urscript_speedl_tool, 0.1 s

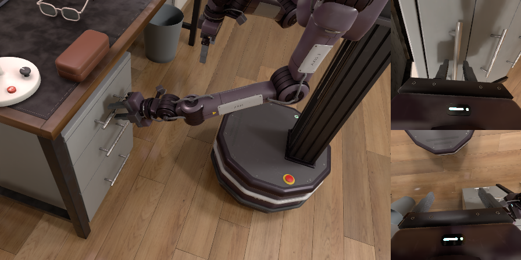R 127 626 898, 0 100 0, -29 0 -96, 110. L -163 776 709, -84 47 26, 45 88 -14, 35. Camera 802, 10 76 64, 99 -13 0

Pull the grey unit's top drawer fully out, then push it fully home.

speedl(in_tool([0.000, 0.000, 0.000, 0.00, 0.00, 0.00]), a=5) # right
rq_move(0) # right
speedl(in_tool([-0.004, -0.003, 0.022, 0.00, 0.00, 0.00]), a=5) # left
rq_move(255) # left
